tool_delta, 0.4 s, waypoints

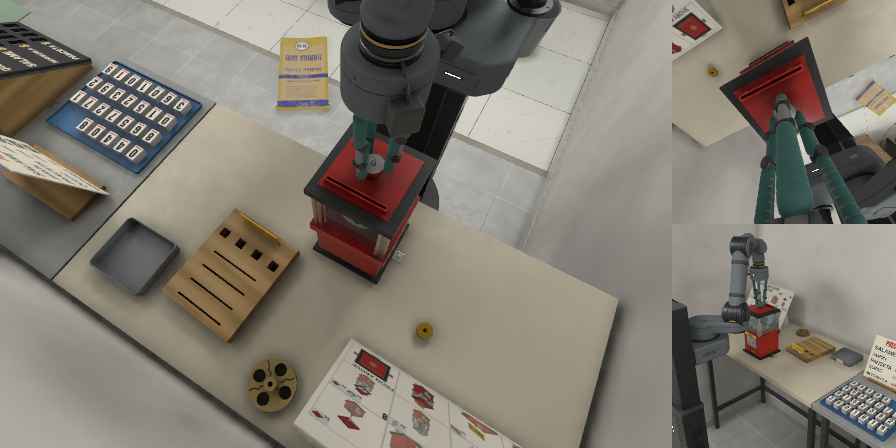R 51 452 307, 0 100 -1, -96 0 26, 33. Base. Camera 754, -1 91 41, 100 1 0

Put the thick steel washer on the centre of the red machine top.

R500500501500500500513
